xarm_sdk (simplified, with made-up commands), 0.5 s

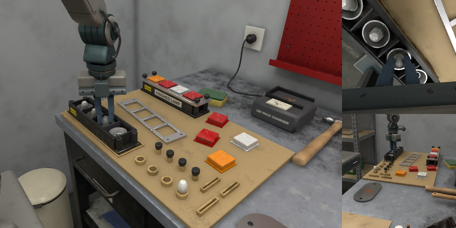R 406 249 59, 0 -1 -100, 85 -53 0, 17. Base. Camera 110 -321 415, 60 65 -48, 75 -66 5
arm.set_servo_cartesian([405.7, 249.4, 59.1, 179.8, 0.3, 57.7])
arm.set_gripper_position(132)
base.move(0.0, 0.0, 0.0)

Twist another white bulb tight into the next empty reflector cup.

arm.set_servo_cartesian([404.6, 249.6, 56.0, 179.7, -0.4, 27.1])
arm.set_gripper_position(101)
